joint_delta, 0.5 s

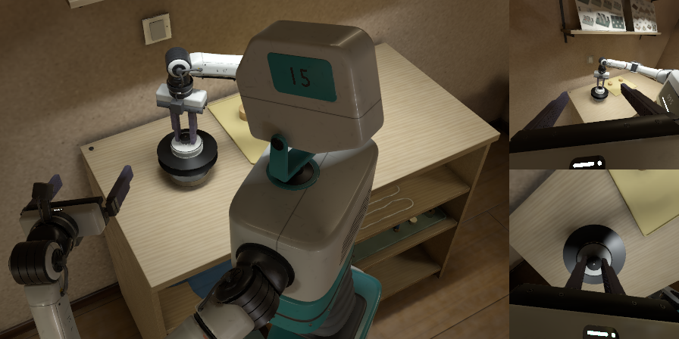R joints 75 48 -66 87 -101 102 115, 517 -300 961, 1 0 -100, -98 -19 -1, 34. L joints 52 56 7 116 -61 85 2, 389 196 1315, 35 -89 -30, -89 -42 18, 128. Torso joints 386. Base. Camera -222 757 2114, 31 -63 -71, -90 -44 -1

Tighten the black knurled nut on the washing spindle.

R499500501500500501513524 B500500500
